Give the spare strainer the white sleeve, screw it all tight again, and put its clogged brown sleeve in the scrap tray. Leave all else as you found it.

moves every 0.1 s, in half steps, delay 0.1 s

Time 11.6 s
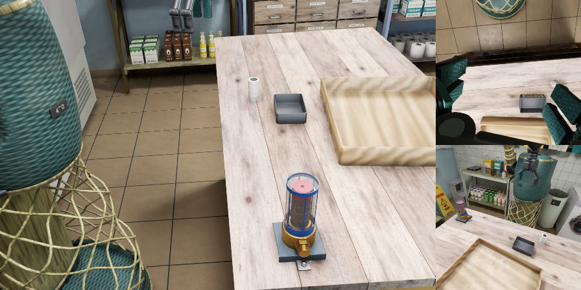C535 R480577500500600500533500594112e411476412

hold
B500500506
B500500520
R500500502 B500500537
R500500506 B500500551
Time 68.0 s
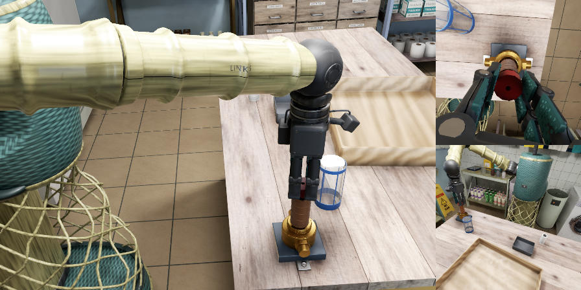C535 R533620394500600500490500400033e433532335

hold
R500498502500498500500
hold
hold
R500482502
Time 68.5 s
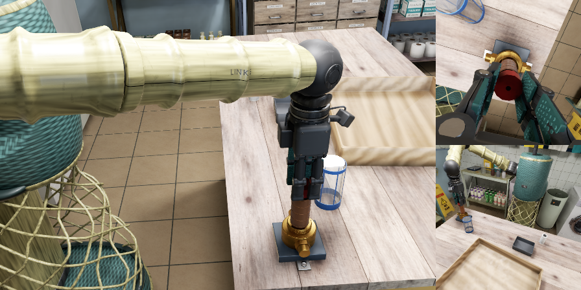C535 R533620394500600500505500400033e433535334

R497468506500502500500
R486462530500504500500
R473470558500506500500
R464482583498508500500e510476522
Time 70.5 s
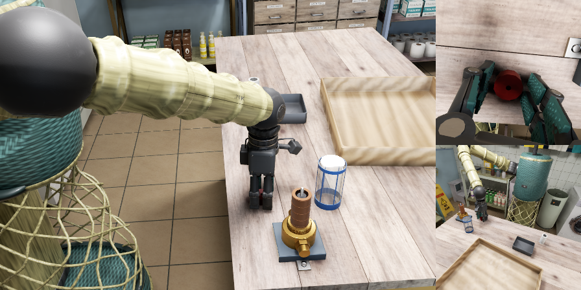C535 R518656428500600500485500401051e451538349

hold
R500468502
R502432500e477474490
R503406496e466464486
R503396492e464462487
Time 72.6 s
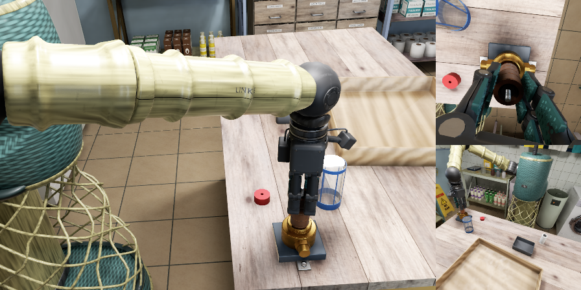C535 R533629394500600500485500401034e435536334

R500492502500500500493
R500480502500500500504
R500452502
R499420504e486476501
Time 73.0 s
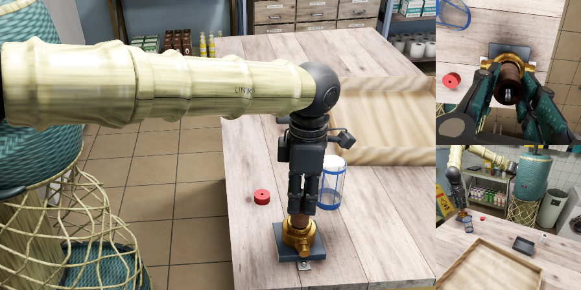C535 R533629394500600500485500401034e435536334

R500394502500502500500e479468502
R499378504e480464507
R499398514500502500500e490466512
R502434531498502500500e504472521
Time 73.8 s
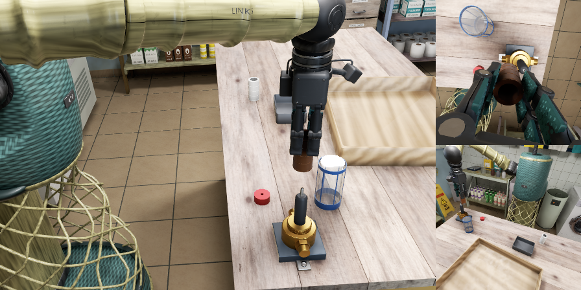C535 R535602406500600500483500401034e435524342

R510494612e549480564
R512498610502502500500e547484566
R514498612e546486570
R512498612500502500500e545488573
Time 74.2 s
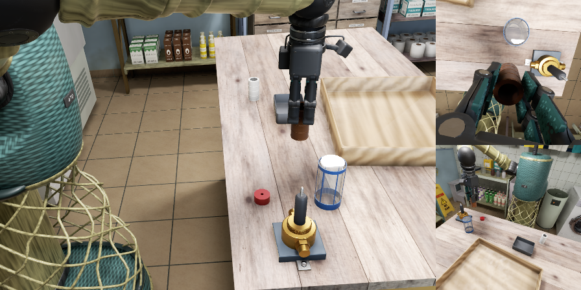C535 R537600431500600500482500402034e446519357

R512496614500502498500e545488577
R512498614e542490579
R512500610e540494581
R513500608500502500500e538498580
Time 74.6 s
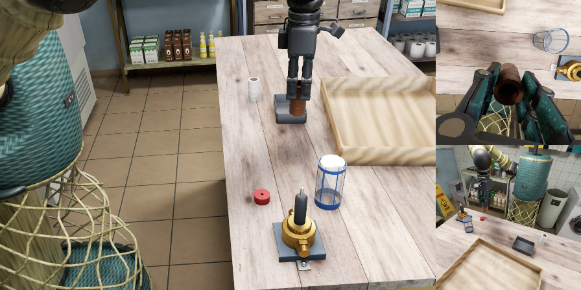C535 R540600455500600500481500402034e456517374

R512500610e538500582
R512500612502502498500e535500586
R512500612502502498500e531502587
R510502610e530508589
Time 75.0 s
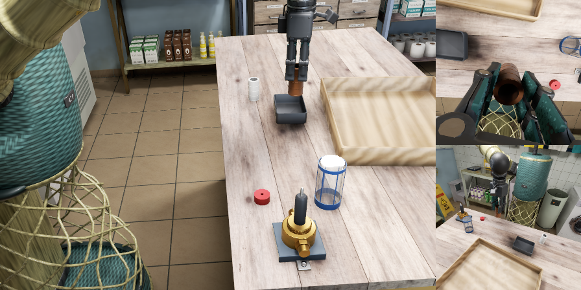C535 R543600480500600500479500402034e464516393

R512502610500502500500e528512591
R512502610e525514594
R512504612500502498500e523516594
R510508610e521520593
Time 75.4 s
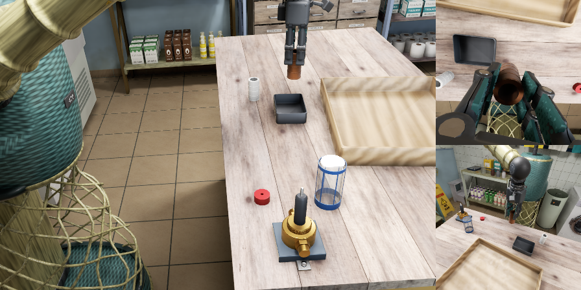C535 R545601504499600500478500402034e471519413

R511512598500502498500e517522586
R508522579
R504542545
R501568514502502498500
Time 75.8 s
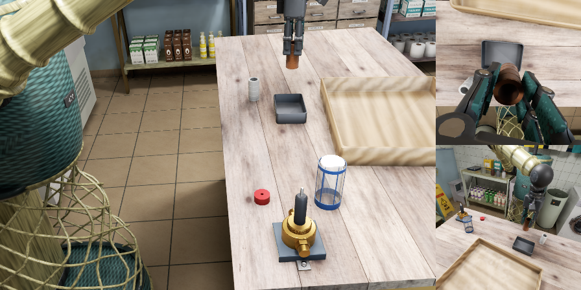C535 R547604525500600499477499403034e474524433

R500592500
R500602498500502500500e522546500
R500594500
R500572500
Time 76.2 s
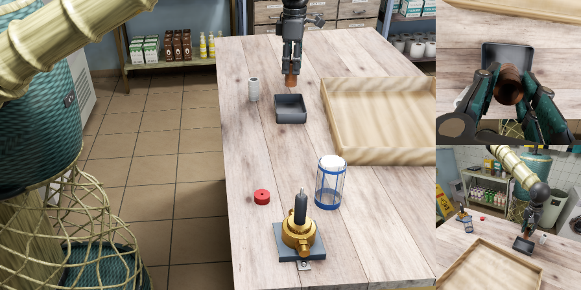C535 R548622527500600500475500403034e478532435

R498538498
hold
hold
hold
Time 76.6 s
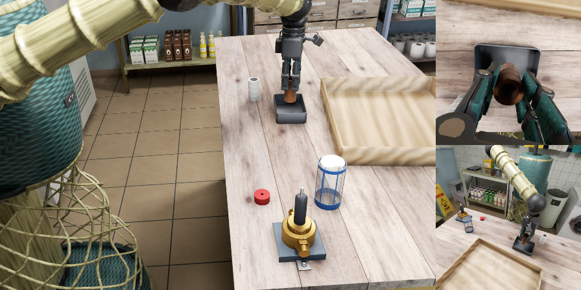C535 R548632527500600500475500403034e480536435

R500520500
R500540500
R498550500
R500546500
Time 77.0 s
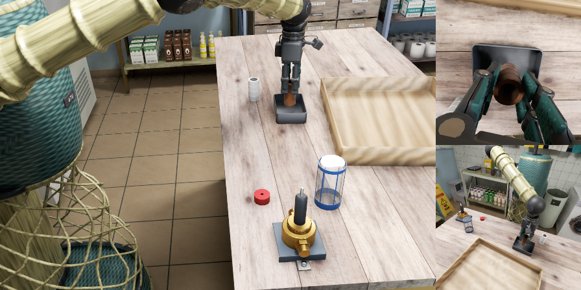C535 R548637527500600500475500403034e481538436

R500534500
R498522500500500500516
hold
R500500500
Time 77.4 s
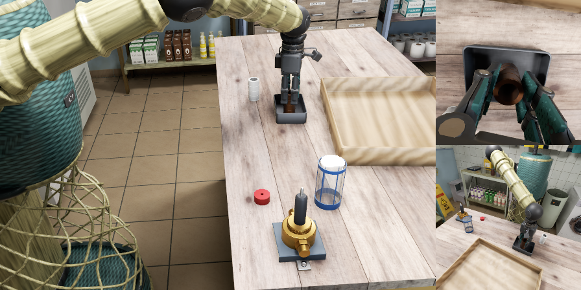C535 R548644527500600500475500403034e482542437

hold
hold
hold
hold
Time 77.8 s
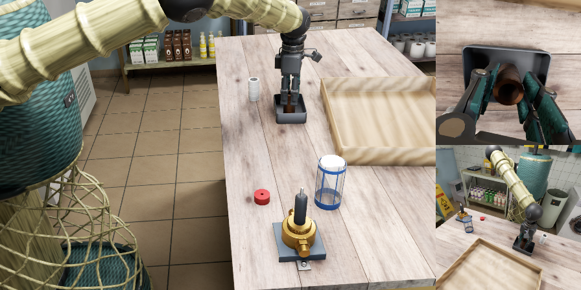C535 R548645527500600500475500403048e482542437

hold
hold
R500472502e498494491
R498448502500498500522e492480488
R493442507500494500500
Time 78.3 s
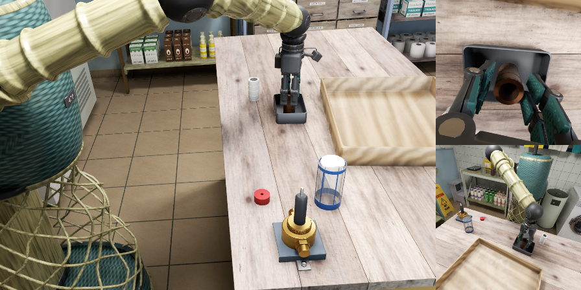C535 R548643527500600500475500403050e482541436

R483452517500490500500
R464466538500488500500
R447480557500488500500
R434490569500490500500
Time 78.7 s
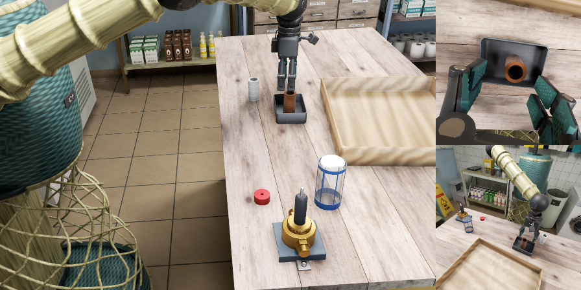C535 R544632531500600500482500402072e480535437

R434494571500490500500e491490539
R432502571500488500500e495498540
R437510566500488500500e494500542
R449518554502492502500e495502538
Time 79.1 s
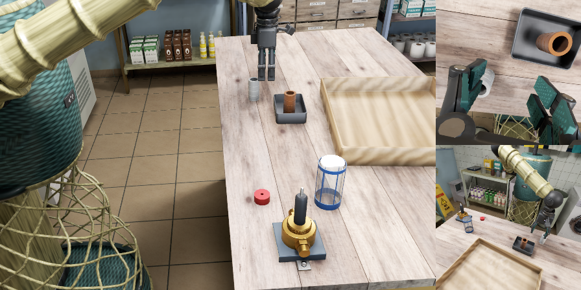C535 R529631546501600500490500401072e478532446

R465522536502496502500e499508526
R483514517500498500500
R495504505500498500500
hold
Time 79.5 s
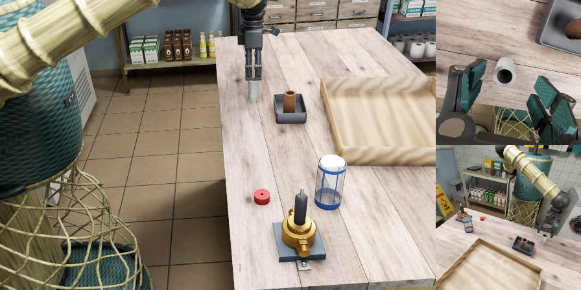C535 R521635555500600500494500400072e477533452

hold
hold
R500500498
R501500496
hold
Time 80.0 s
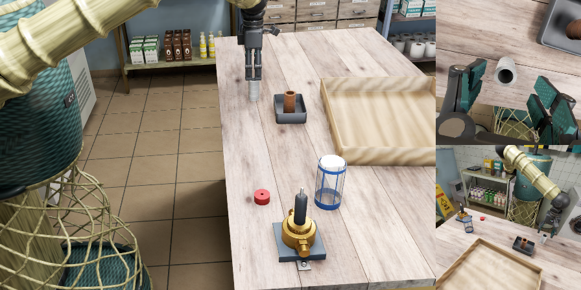C535 R521635555500600500495500400072e477533452

R500500498
hold
hold
R501524506500500500489
R502546511500500500483
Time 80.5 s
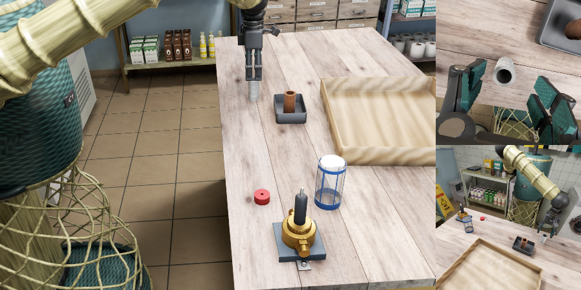C535 R521635554500600500495500400072e477533452

R502552511
R501538504500500500474
R498522498
hold
